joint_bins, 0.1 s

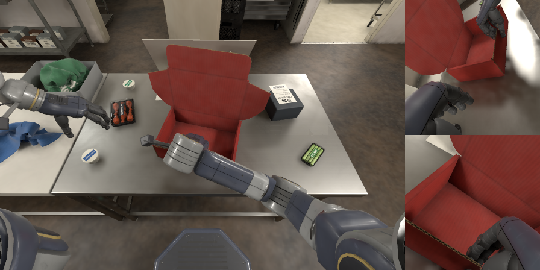R joints -5 34 -61 103 -2 -110 79, 393 49 60, -5 10 -99, 96 -25 -7, 2, tips 14 37 125, 20 54 125, 4 54 124, -13 54 122, -28 52 110. L joints 76 67 -65 83 98 -95 -64, 438 359 154, 0 -1 -100, -35 94 -1, 93, tips 15 7 124, 21 -101 125, 4 -100 125, -13 -101 122, -28 -100 105. Torso joints 514. Base. Head 0 55. Camera 105 2 605, 57 0 -82, 0 -100 0

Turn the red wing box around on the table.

128 128 128 128 128 128 128 32 128 124 128 128 132 128 128 132 128 128 132 128 128 133 128 128 128 128 128 128 128 128 247 128 128 128 128 128 128 128 128 128 128 128 128 128 128 128 128 128 128 128 128 128
